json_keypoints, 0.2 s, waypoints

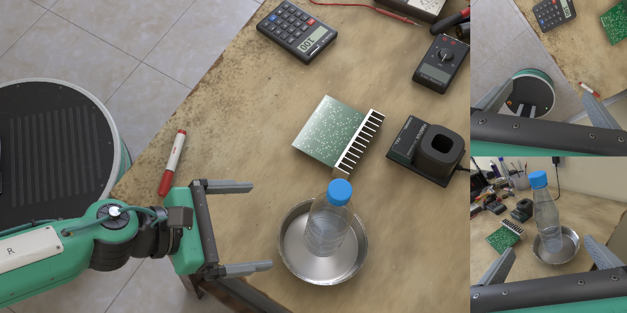R 569 -553 174, 90 2 -43, 2 -100 -1, 110. L 600 -110 342, 0 0 -100, 0 -100 0, 110. Camera 520 -802 927, 6 43 -90, 98 -20 -4
{"right": {"points": [460.8, -554.7, 225.6, 568.3, -488.0, 174.7, 570.3, -617.5, 173.9]}, "left": {"points": [600.3, -110.4, 461.6, 600.1, -175.1, 341.5, 600.0, -45.1, 341.7]}}

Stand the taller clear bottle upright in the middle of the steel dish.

{"done": true}
